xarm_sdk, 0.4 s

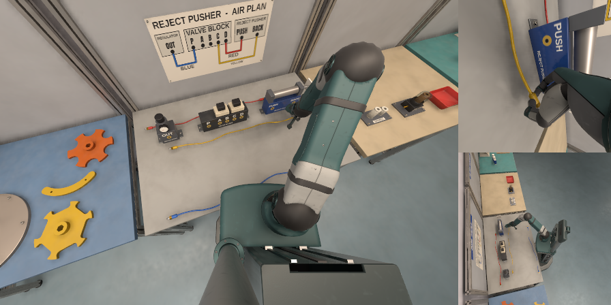R 589 -201 890, 9 -56 -82, 90 40 -18, 3, tips 19 34 106, 18 58 107, 6 45 62. Base. Head 0 64. Camera 2 173 1628, 44 0 -90, 0 -100 0
arm.set_servo_cartesian([588.9, -201.0, 889.7, -167.8, 32.8, 120.8])
arm.set_gripper_position(26)
arm.move_thumb(19.3, 33.7, 106.2)
arm.move_index(18.4, 57.9, 107.3)
arm.move_middle(6.3, 45.3, 62.1)
base.move(0.0, 0.0, 0.0)
head.move(0.2, 64.0)

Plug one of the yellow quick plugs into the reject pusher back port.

arm.set_servo_cartesian([582.4, -207.0, 896.4, -154.7, 35.6, 141.7])
arm.set_gripper_position(0)
arm.move_thumb(19.5, 40.3, 102.8)
arm.move_index(19.4, 51.8, 104.2)
arm.move_middle(6.3, 45.2, 61.3)
